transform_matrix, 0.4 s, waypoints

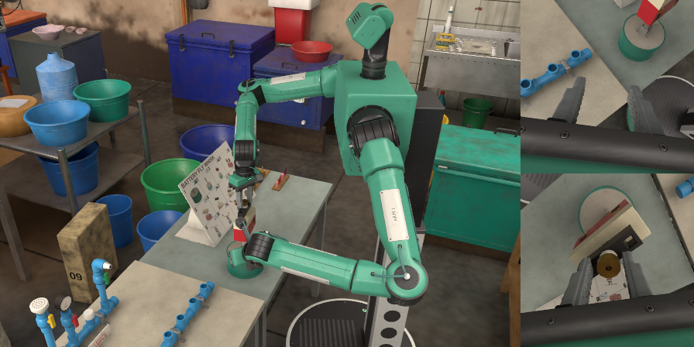R 459 37 303, 1 0 -100, 69 72 1, 36. L 444 345 305, 30 -64 -70, -91 -42 -1, 50. Base. Camera 337 1480 1277, 4 -86 -51, -100 -5 0
right matrix: -0.724 0.690 0.010 0.459 0.690 0.724 -0.001 0.037 -0.008 0.006 -1.000 0.303; gripper: 0.036
left matrix: 0.292 -0.907 0.304 0.444 -0.639 -0.422 -0.643 0.345 0.711 -0.007 -0.703 0.305; gripper: 0.050
base: 0.000 0.000 0.000

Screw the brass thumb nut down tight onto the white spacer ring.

right matrix: -0.995 -0.098 0.005 0.459 -0.098 0.995 -0.003 0.037 -0.005 -0.003 -1.000 0.303; gripper: 0.000
left matrix: 0.285 -0.910 0.301 0.444 -0.643 -0.414 -0.644 0.344 0.711 -0.010 -0.703 0.305
base: 0.000 0.000 0.001
